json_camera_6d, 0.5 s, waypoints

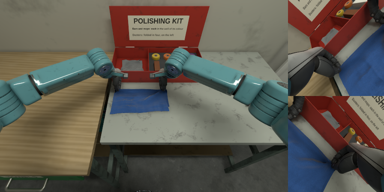R 91 -36 675, 1 75 66, -7 -66 75, 0, tips 15 44 122, 21 57 124, 4 57 124. L -127 -36 675, -1 75 66, -7 66 -75, 0, tips 17 -44 122, 21 -57 125, 4 -55 123. Base. Head 0 52. Camera 1353, 0 -62 -78
{"right": {"position": [0.091, -0.036, 0.675], "rotation": [-0.997, 0.056, -0.049, -0.074, -0.662, 0.746], "gripper": 0.000, "thumb": [0.015, 0.044, 0.122], "index": [0.021, 0.057, 0.124], "middle": [0.004, 0.057, 0.124]}, "left": {"position": [-0.127, -0.036, 0.675], "rotation": [0.998, 0.049, -0.046, -0.067, 0.662, -0.746], "gripper": 0.000, "thumb": [0.017, -0.044, 0.122], "index": [0.021, -0.057, 0.125], "middle": [0.004, -0.055, 0.123]}, "base": [0.000, 0.000, 0.000], "head": [0.002, 0.902]}

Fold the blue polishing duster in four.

{"right": {"position": [0.091, -0.036, 0.675], "rotation": [-0.997, 0.056, -0.049, -0.074, -0.663, 0.745], "gripper": 0.019, "thumb": [0.015, 0.028, 0.124], "index": [0.021, 0.066, 0.125], "middle": [0.004, 0.067, 0.125]}, "left": {"position": [-0.127, -0.036, 0.675], "rotation": [0.998, 0.049, -0.045, -0.067, 0.664, -0.745], "gripper": 0.019, "thumb": [0.016, -0.028, 0.124], "index": [0.021, -0.066, 0.125], "middle": [0.004, -0.067, 0.125]}, "base": [0.000, 0.000, 0.000], "head": [0.002, 0.901]}
